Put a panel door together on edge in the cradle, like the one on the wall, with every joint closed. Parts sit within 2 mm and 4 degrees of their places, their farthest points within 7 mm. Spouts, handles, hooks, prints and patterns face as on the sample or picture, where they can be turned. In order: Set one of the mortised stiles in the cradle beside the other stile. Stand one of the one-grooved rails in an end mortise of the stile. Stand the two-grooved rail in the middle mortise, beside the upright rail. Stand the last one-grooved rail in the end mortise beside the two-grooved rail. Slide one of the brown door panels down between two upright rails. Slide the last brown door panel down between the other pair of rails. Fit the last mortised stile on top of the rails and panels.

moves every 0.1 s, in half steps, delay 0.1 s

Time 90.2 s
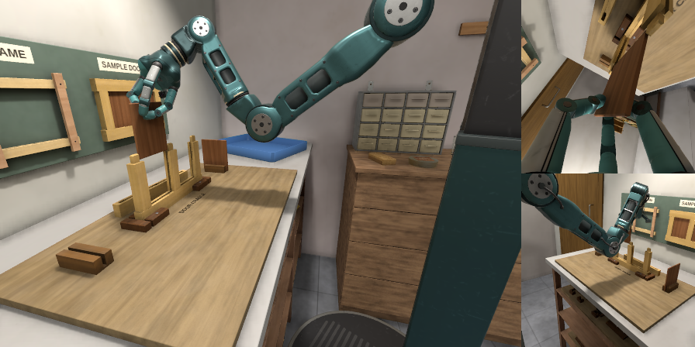C519 R437511384484574435597499475000t500488651i505503651m495503651e503519407

R500534500
R500546500
R500554500498498501500
R500558500
R500558500
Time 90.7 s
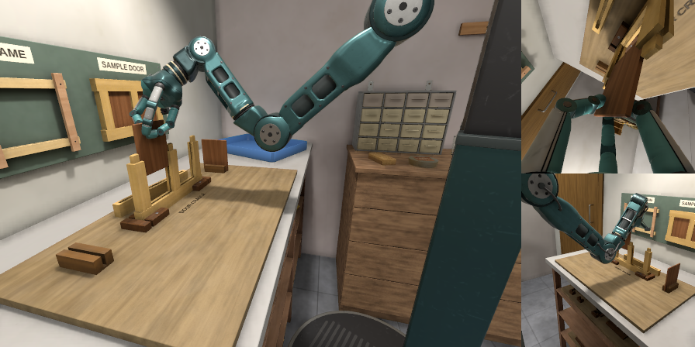C519 R436522384484573434597500476000t500488651i505503651m495503651e508525405

R500556500
R500552500
R500544500
R500532500
R500522500
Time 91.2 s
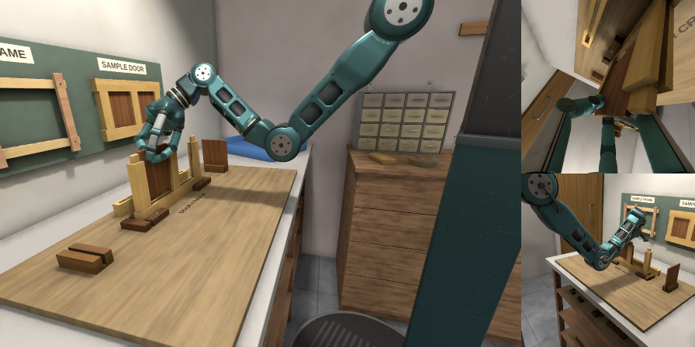C519 R436537384484573434597500476000t500488651i505503651m495503651e515532404

R500516500
R500512500
R501508502
hold
hold
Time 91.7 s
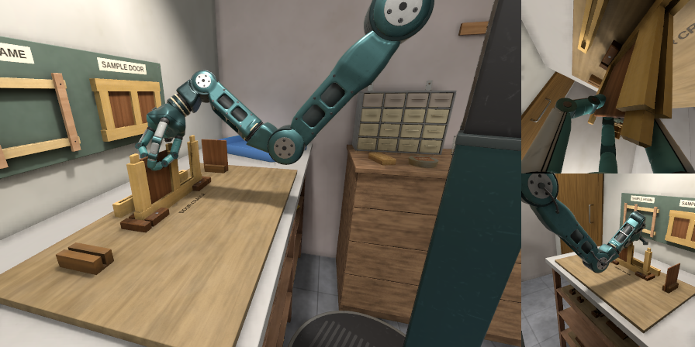C519 R437539384484573434597500476000t500488651i505503651m495503651e517533403

hold
Rt500513493i483490488m517490488
Rt500499500i499500500m501500500
Ri501500500m499500500
Rt500499500i501501500m499501500
Rt500499499i501501499m499501499
Rt500498499i502501499m498501499
Rt500492500i510506500m490506500
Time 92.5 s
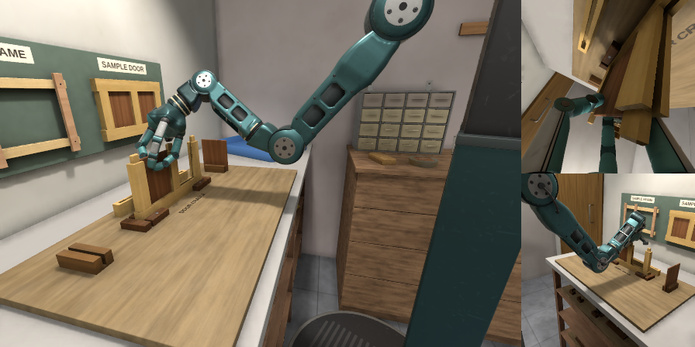C519 R436539384484573434597500476006t500484651i508504652m492504652e517533403

Rt500490501i511507501
Rt500494501
Rt500499501i504502501m496502501
Rt500503501
hold
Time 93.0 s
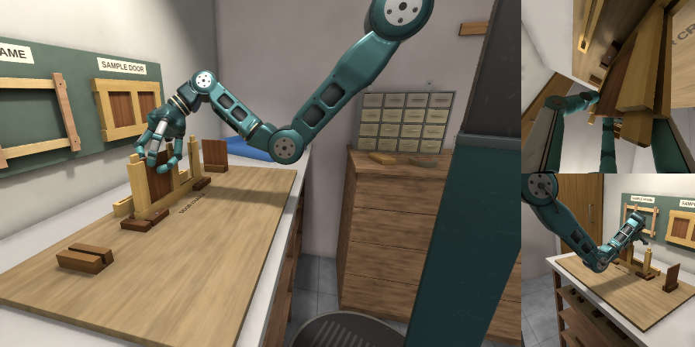C519 R436539384484573434597500476027t500476652i518511653m483510652e517533403

Rt500502500
hold
hold
R500482500
R500464500t500498500i502501500m497502500
R500442503502502499500t500496500i503502500m496502500
